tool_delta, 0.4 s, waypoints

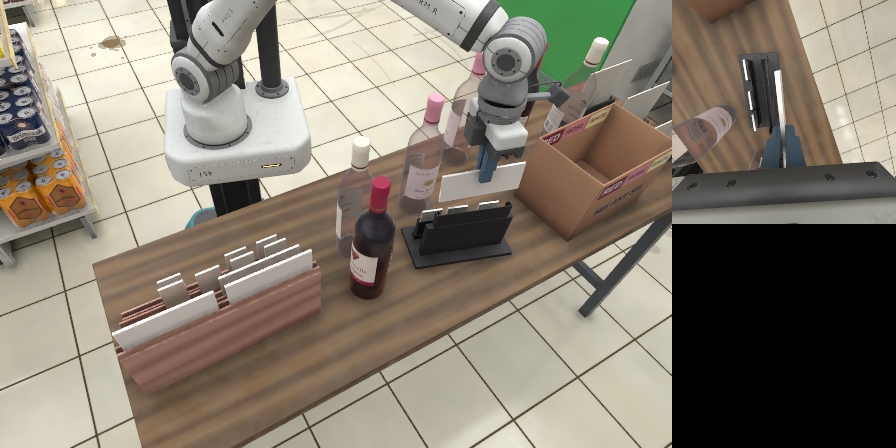R 269 559 582, 7 100 -5, 20 -7 -98, 4. Camera 822, 2 77 64, 100 -2 0

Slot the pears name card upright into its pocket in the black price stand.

R522473554507493500496
